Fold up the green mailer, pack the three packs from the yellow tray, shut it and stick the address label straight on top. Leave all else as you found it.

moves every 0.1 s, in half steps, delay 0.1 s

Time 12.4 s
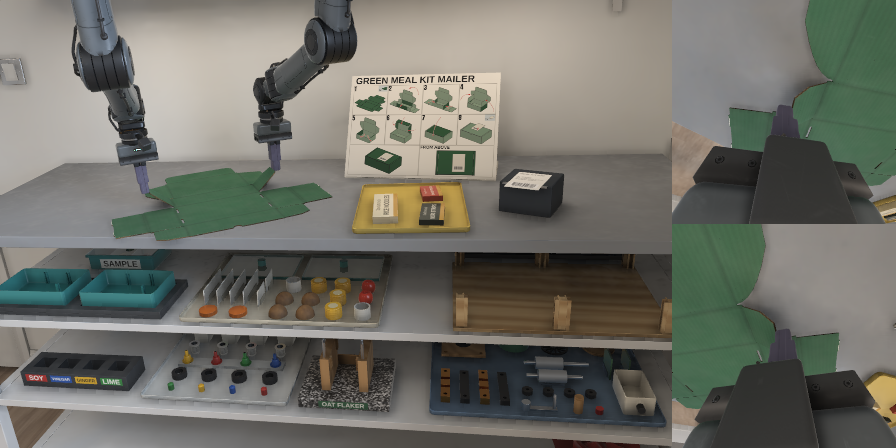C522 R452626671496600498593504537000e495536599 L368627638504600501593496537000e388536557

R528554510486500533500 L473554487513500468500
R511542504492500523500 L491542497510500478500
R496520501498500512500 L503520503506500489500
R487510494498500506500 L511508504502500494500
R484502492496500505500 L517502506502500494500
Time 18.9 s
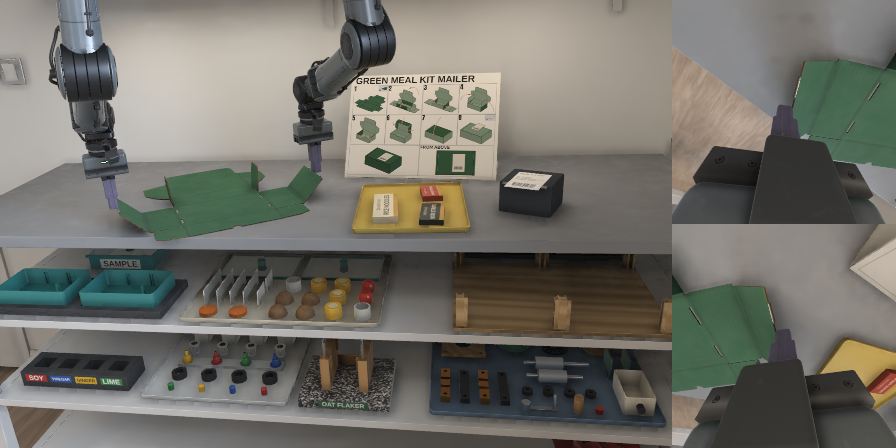C522 R480624653501600500593499537000e514536577 L359624605499600500593501537000e389536527

R521490438 L528488442
R506492415 L554492434
R489498416 L565498446
R478506423 L569506460
R475516426 L571516465
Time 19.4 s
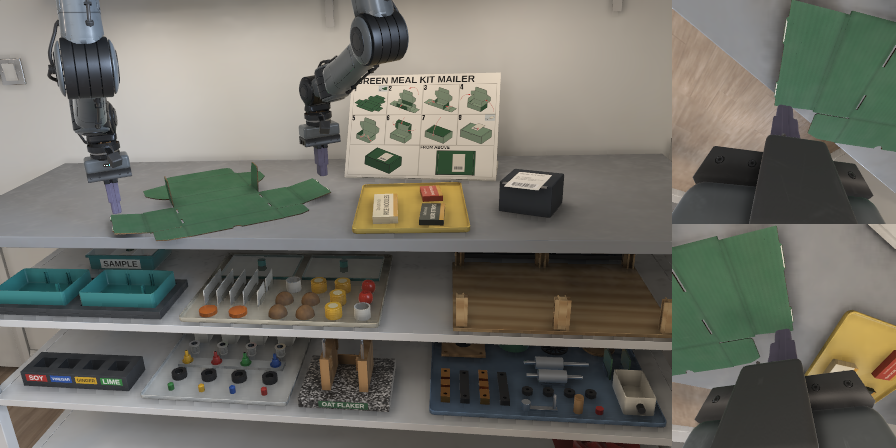C522 R484623638500600500593500537000e520532563 L367623591500600500593500537000e395532514

R473530436 L566530474
R473538449 L553538482
R481524475 L530526491
R494508494
hold
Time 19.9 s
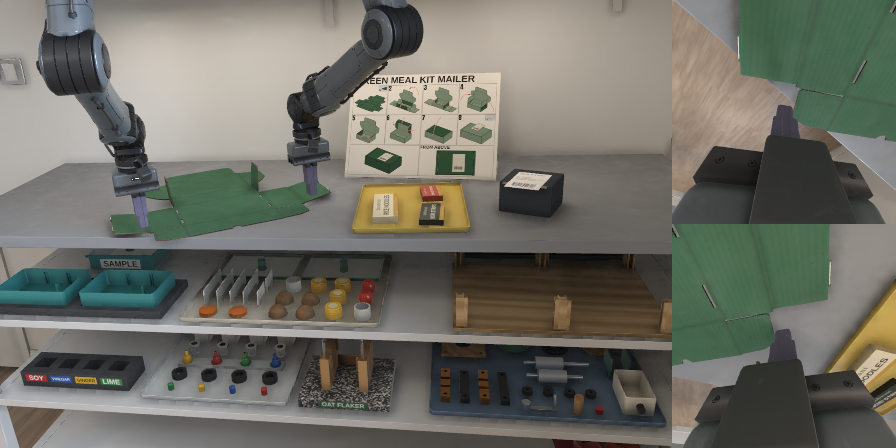C522 R477630623500600500593500537000e525530560 L382630585500600500593500537000e393530507

hold
R498520499 L504520501
R496538501 L506540502
R497540501 L503540503
R496530499 L501530503
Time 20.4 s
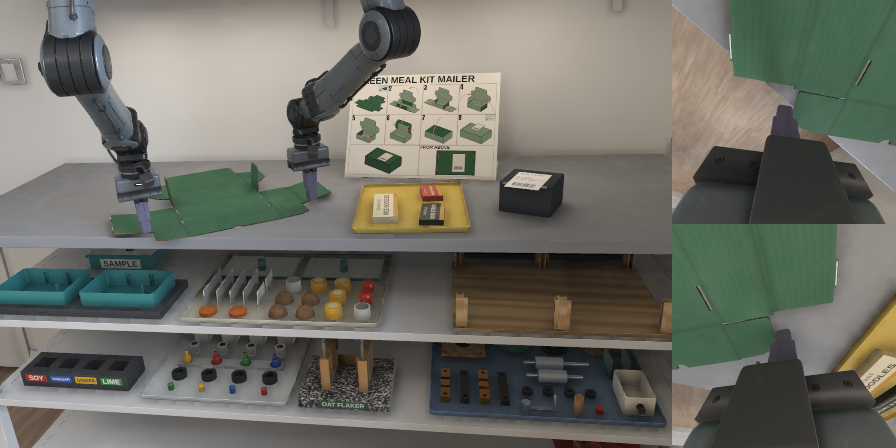C522 R477634623500600500593500537000e523531562 L383634585500600500593500537000e393531510

R491516495 L508516503
R487504494 L513504505
R487502494 L515502505
R487500494 L513500505
R489492496 L509494503
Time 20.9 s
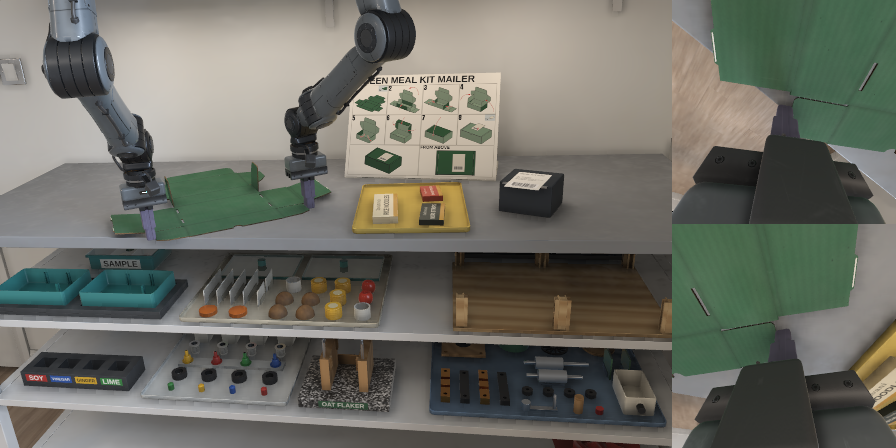C522 R475638623501600500593499537000e522532564 L384638586499600500593501537000e393532512

R489484496499498502500 L511484504
R489478496 L513478505
R487478494 L513478505
R487478494 L514476507
R486476493 L516476508
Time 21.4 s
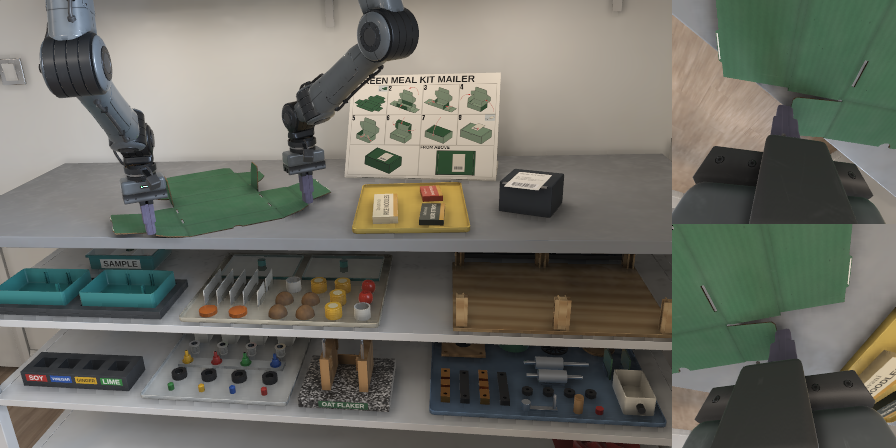C522 R474634622501600500593499537000e523531563 L385634586499600500593501537000e392531510

R482476492 L518476508
R482478492 L521478507
R480478491 L523478508
R480482491498500506500 L520482509502500494500
R499496502494500517500e471496467 L499496504508500484500e547496499
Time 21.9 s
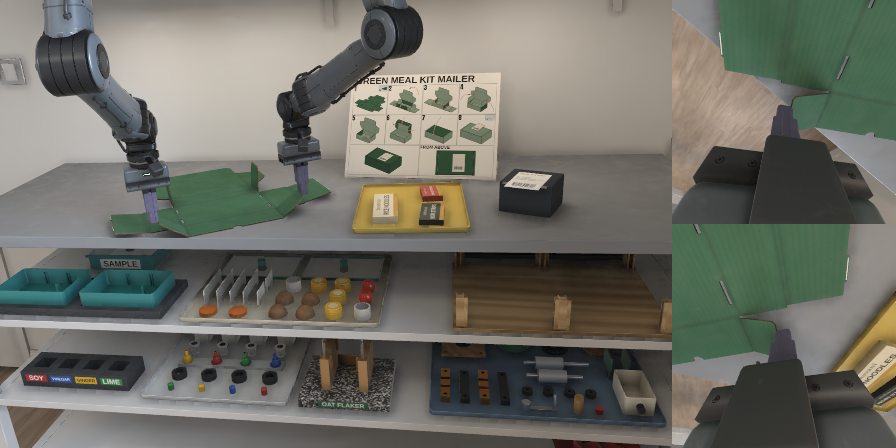C522 R472628621501600500593499537000e525530562 L387628587499600499593501537000e392530508

R521512512488498530500e441498457 L479512495512500470500e575498515
R534536512486500533500 L469538485514498467500e569508545
R529552508487500532500 L472552484514498467500e536516563
R510542501490500522500 L492542493510500476500e507514549
R496522499496500511500 L506522502506500489500e498508525
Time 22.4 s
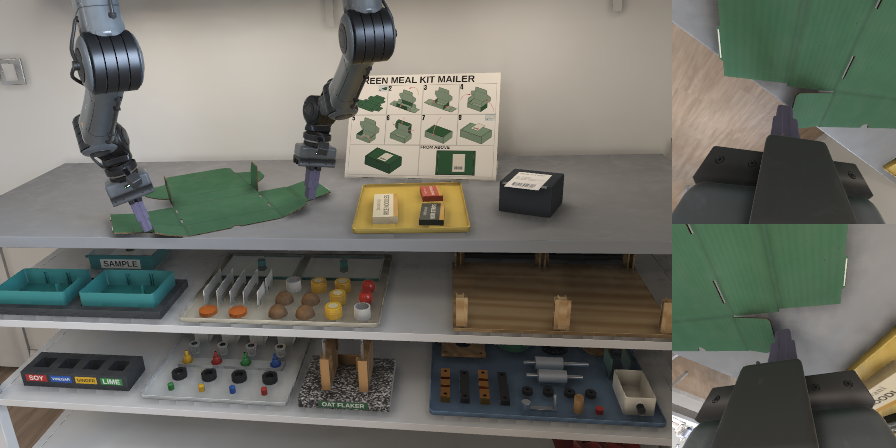C522 R476634623478597491590524536000e511532558 L383634585523597509590476537000e405531516

R489510494498500506500 L513510505501500496500
R486502493498500506500 L517500506502500494500
R484494497492500516500 L512492508506500483500
R489488496488500528500 L509488505512500472500
R485480495487500532500 L513480506513500468500
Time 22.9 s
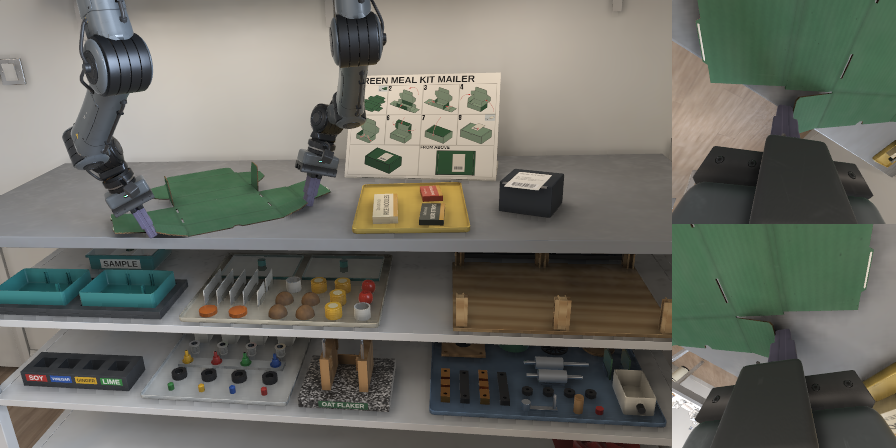C522 R474636622467594487587535535000e506533561 L386636586533593513587464535000e406533522

R482472492488500528500 L519474506512500472500
R478468490492500516500 L523470508506500483500
R476468490 L525468508
R468472487501498498500 L532472511499502502500e529492491
R462476483503498492500e498490463 L539476515497502508500e528488474
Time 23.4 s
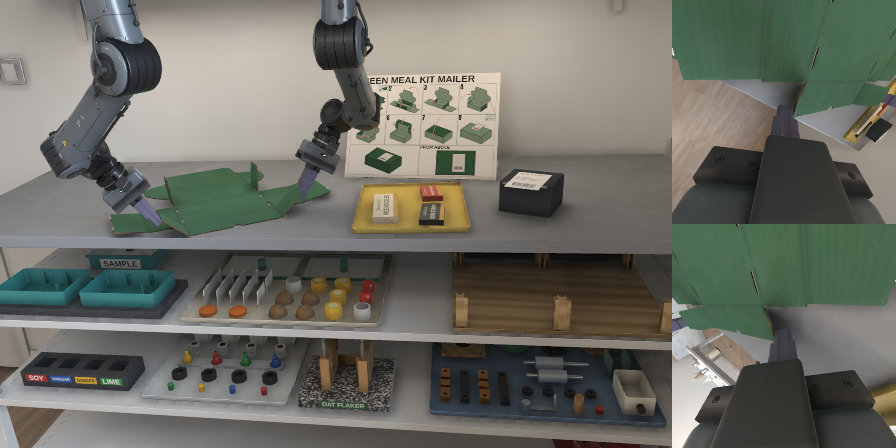C522 R468629620450584480578554531000e499534566 L390629589550584520578446532000e407534530

R456486481504500489500e521488457 L544486519494500511500e521486458
R452498479507500486500e525486458 L550496521493500514500e516486453
R450508481508500484500e522488465 L550508519494500517500
R451516481508500484500 L546516520494500517500
R457526483508500484500 L542526519494500517500
